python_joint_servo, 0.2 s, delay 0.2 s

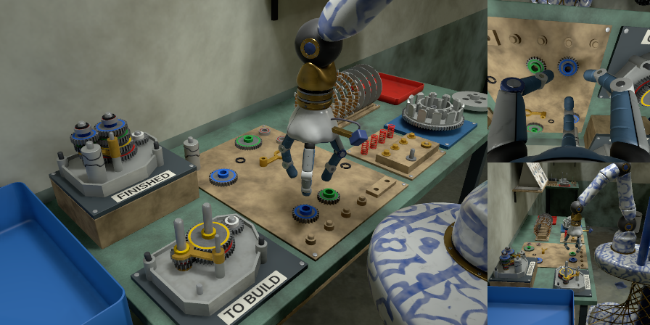R joints -18 8 15 131 -3 41 -47, 333 174 91, 1 1 -100, 13 99 1, 54, tips 0 -35 147, 30 18 147, -30 18 147. Torso joints 498. Base. Camera -231 552 528, 79 -34 -51, -42 -91 -3
arm.servo_j([-0.309, 0.136, 0.269, 2.289, -0.045, 0.711, -0.827])
arm.gripper.move(0.054)
arm.move_thumb(0.000, -0.035, 0.147)
arm.move_index(0.030, 0.018, 0.147)
arm.move_middle(-0.030, 0.018, 0.147)
torso.move(0.498)
base.move(0.000, 0.000, 0.000)

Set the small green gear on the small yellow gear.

arm.servo_j([-0.174, 0.223, 0.187, 2.338, -0.075, 0.576, -1.018])
arm.move_middle(-0.031, 0.018, 0.146)
